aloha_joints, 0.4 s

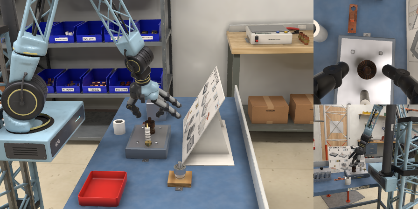R joints -18 14 9 140 53 23 -25, 423 289 933, 1 40 -92, 100 4 2, 58, tips 0 -42 176, 30 124 157, 0 40 178, -30 124 157. Torso joints 470. Camera 684 -1120 1520, -15 92 -36, 99 14 -4
[-0.319, 0.249, 0.152, 2.446, 0.931, 0.407, -0.437, 0.38, 0.000, -0.042, 0.176, 0.030, 0.124, 0.157, 0.000, 0.040, 0.178, -0.030, 0.124, 0.157, 0.470]

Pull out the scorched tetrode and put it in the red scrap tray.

[-0.296, 0.255, 0.166, 2.452, 0.980, 0.392, -0.483, 0.38, 0.000, -0.042, 0.176, 0.030, 0.124, 0.157, 0.000, 0.040, 0.178, -0.030, 0.124, 0.157, 0.470]
